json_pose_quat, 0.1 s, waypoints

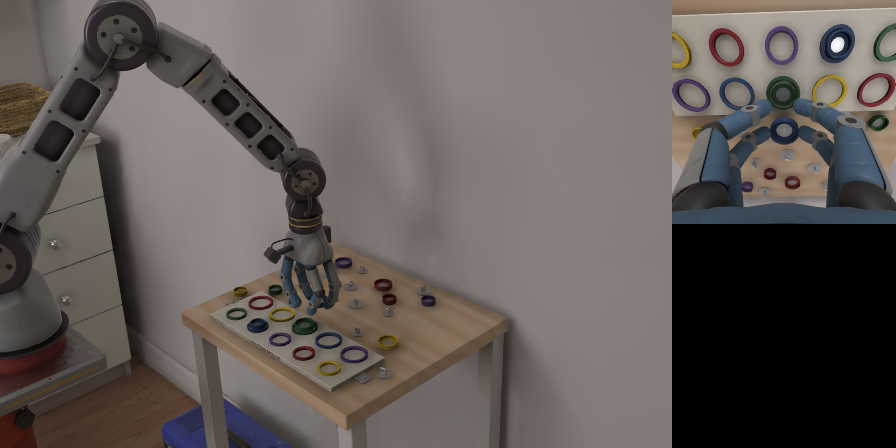R 742 -277 861, 1 0 -100, 0 100 0, 23, tips 18 -21 145, 18 18 145, -18 24 147, -18 -25 147. Base. Camera -123 -1353 1634, 60 69 -41, 74 -67 -5
{"arm": {"position": [0.742, -0.277, 0.861], "rotation": [0.004, 0.000, 1.000, 0.002], "gripper": 0.023, "thumb": [0.018, -0.021, 0.145], "index": [0.018, 0.018, 0.145], "middle": [-0.018, 0.024, 0.147], "ring": [-0.018, -0.025, 0.147]}, "base": [0.000, 0.000, 0.000]}

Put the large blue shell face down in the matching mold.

{"arm": {"position": [0.729, -0.301, 0.858], "rotation": [0.000, 0.000, 1.000, 0.000], "thumb": [0.018, -0.020, 0.145], "middle": [-0.018, 0.019, 0.145], "ring": [-0.018, -0.019, 0.145]}}
